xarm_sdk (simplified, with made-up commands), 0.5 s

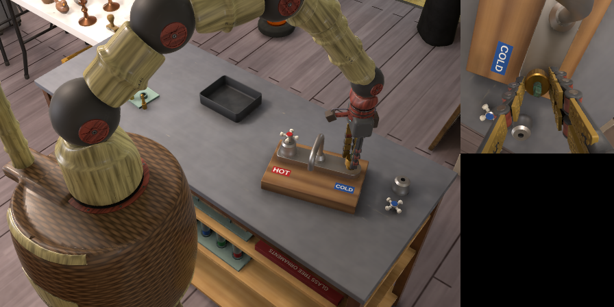R 615 -350 102, 0 0 -100, 82 57 0, 34. Base. Camera -399 -636 1178, 57 40 -72, 54 -84 -4
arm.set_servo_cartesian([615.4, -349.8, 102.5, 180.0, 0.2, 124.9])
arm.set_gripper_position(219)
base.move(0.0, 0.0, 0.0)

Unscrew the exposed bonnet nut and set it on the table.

arm.set_servo_cartesian([614.7, -349.9, 102.6, 179.9, 0.1, 190.3])
arm.set_gripper_position(183)
base.move(-0.1, 0.0, 0.0)
